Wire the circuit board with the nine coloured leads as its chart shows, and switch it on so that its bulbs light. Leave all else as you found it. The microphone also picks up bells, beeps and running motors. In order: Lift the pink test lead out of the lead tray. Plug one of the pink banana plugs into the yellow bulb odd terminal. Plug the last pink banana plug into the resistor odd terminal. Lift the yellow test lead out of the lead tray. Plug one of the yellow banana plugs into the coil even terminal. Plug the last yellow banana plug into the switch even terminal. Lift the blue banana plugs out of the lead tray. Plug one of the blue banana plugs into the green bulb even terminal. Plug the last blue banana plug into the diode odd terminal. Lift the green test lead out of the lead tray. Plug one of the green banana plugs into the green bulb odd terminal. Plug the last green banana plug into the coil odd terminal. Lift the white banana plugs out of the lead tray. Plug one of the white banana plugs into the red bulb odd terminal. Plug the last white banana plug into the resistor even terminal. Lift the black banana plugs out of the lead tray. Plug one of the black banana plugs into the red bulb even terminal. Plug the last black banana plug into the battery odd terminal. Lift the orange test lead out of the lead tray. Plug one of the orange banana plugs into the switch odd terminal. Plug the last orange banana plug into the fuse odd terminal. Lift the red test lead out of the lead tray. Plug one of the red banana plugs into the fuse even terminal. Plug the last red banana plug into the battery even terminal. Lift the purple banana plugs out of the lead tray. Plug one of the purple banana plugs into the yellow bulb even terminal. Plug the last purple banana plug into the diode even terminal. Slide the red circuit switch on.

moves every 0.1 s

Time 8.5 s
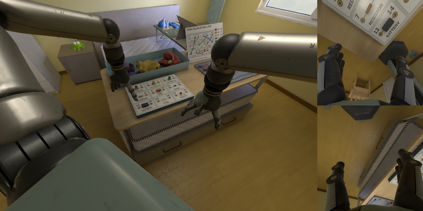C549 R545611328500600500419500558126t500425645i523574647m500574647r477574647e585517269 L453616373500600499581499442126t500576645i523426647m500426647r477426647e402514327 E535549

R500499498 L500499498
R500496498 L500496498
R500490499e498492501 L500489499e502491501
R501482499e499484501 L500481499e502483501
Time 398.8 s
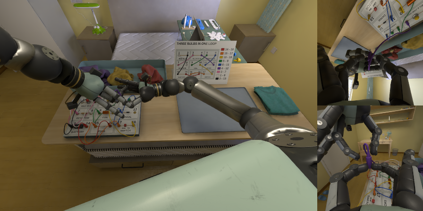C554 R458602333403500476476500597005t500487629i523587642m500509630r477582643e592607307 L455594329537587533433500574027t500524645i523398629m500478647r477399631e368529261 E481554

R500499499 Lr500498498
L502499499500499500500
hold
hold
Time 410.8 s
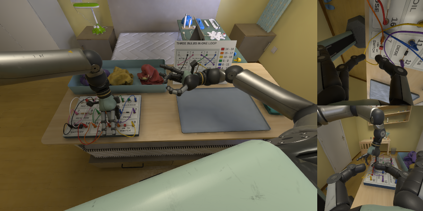C554 R506597345403500476476500597018t500481629i523602629m500517630r477599632e621585294 L446639326514594469504531595022t500521645i523399631m500481646r477397629e398537292 E481554

L499509498
hold
hold
hold
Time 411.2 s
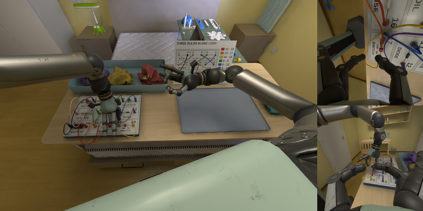C554 R506597345403500476476500597018t500481629i523602629m500517630r477599632e621585294 L446642326513594469504531595022t500521645i523399631m500481646r477397629e399539292 E481554

L499507499
L499516499501499500500
L499525498
L499528497
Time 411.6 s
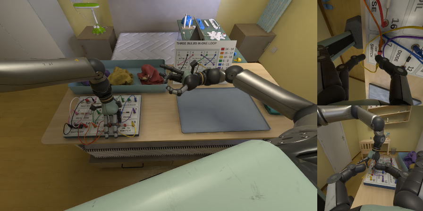C554 R506597345403500476476500597018t500481629i523602629m500517630r477599632e621585294 L445648326514594469503530595022t500521645i523399631m500481646r477397629e399543293 E481554

L501524497
L502517498
L504510499
L506505499
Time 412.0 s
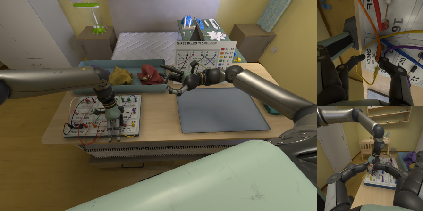C554 R506597345403500476476500597018t500481629i523602629m500517630r477599632e621585294 L447656326514594469503530595022t500521645i523399631m500481646r477397629e400548294 E481554

L506501499
L505500498
hold
hold
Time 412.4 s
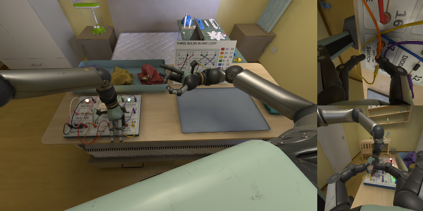C554 R506597345403500476476500597018t500481629i523602629m500517630r477599632e621585294 L449657326514594470503530595022t500521645i523399631m500481646r477397629e401549295 E481554

L499499499
hold
Lt500502500m500497500
L499495499t500506500m500494500
L498489499t500509500m500491500e501490500
L498478499t500511500m500489500
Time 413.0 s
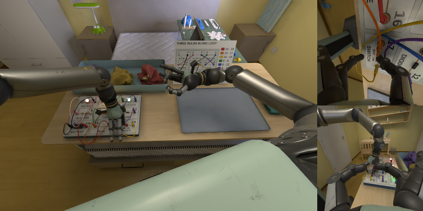C554 R506597345403500476476500597018t500481629i523602629m500517630r477599632e621585294 L448655326514594470503530595031t500525645i523399631m500476646r477397629e401547294 E481554

L498466498t500509500m500491500
L499455498
L498448497
L493450492t500502500
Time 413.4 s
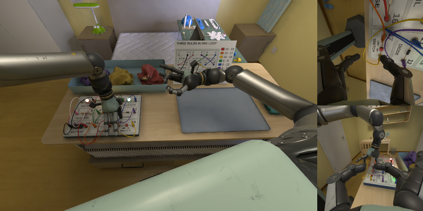C554 R506597345403500476476500597018t500481629i523602629m500517630r477599632e621585294 L448640326514594470503530595047t500533645i523399631m500468646r477397629e398536291 E481554

L486454486e487469484
L475459478e482464476
L467461473e476466469
L465464470
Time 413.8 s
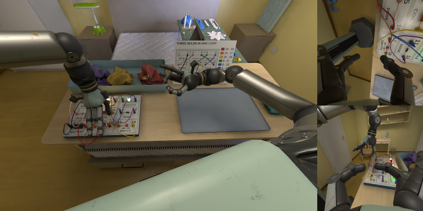C554 R506597345403499476476500597018t500481629i523602629m500517630r477599632e621585294 L440621319513595470503530595049t500534645i523399631m500467646r477397629e389521280 E481554

L466466472e479475467
L474474479e490475474
L484483486e496483484
L493492493
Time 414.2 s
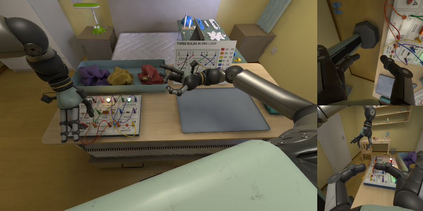C554 R506597345403500476476500597018t500481629i523602629m500517630r477599632e622585295 L428608309514594470503530595049t500534645i523399631m500467646r477397629e382512268 E482554

hold
hold
hold
L499499498
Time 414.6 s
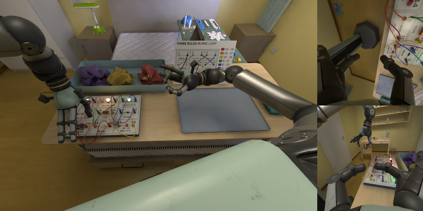C554 R506597345403500476476500597018t500481629i523602629m500517630r477599632e621585294 L426607308514594470503530595049t500534645i523399631m500467646r477397629e382512268 E481554

hold
hold
hold
hold
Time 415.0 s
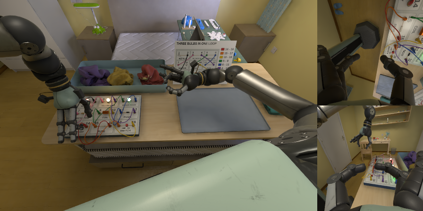C554 R506597345403500476476500597018t500481629i523602629m500517630r477599632e621585295 L426607308514594470503530595049t500534645i523399631m500467646r477397629e382512268 E481554

hold
hold
hold
hold
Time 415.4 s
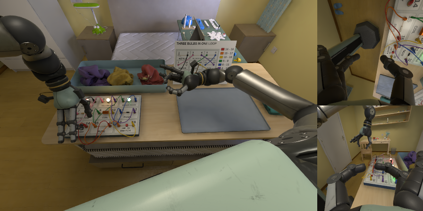C554 R506597345403500476476500597018t500481629i523602629m500517630r477599632e621585295 L426607308514594470503530595049t500534645i523399631m500467646r477397629e382512268 E481554

hold
hold
hold
hold
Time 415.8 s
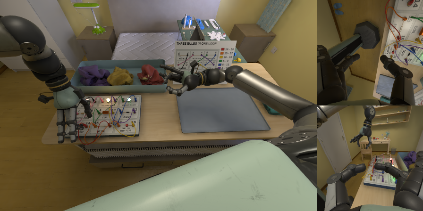C554 R506597345403500476476500597018t500481629i523602629m500517630r477599632e621585295 L426607308514594470503530595049t500534645i523399631m500467646r477397629e382512268 E481554

done
